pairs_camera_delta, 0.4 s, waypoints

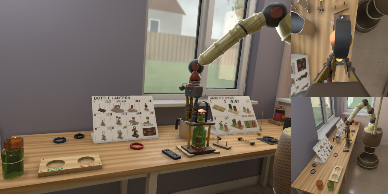R 253 113 1135, -6 98 16, 46 17 -87, 22. Base. Camera 486, 6 -99 -16

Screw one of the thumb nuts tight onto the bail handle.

position x=+0 y=+7 z=+1 rotation rx=+0.0 ry=+0.0 rz=-0.1 grip=-8 | base forward=+0 left=+0 turn_left=+0.0
